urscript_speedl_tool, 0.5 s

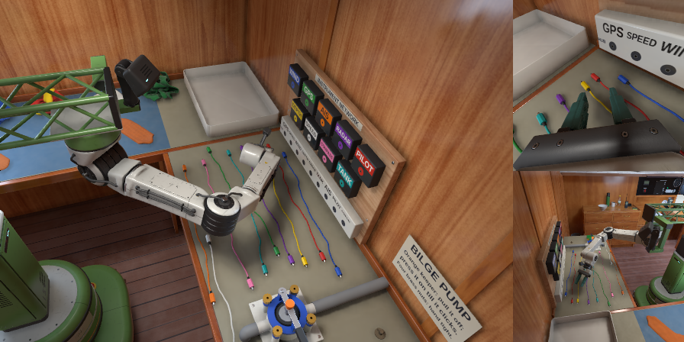R 87 982 1084, 26 58 78, 95 0 -31, 40. Base. Camera 1865, 4 71 70, 100 -5 0

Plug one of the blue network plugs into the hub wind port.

speedl(in_tool([0.026, 0.123, 0.113, 0.01, -0.01, -0.01]), a=5)
rq_move(147)
set_base([0.000, 0.000, 0.000])
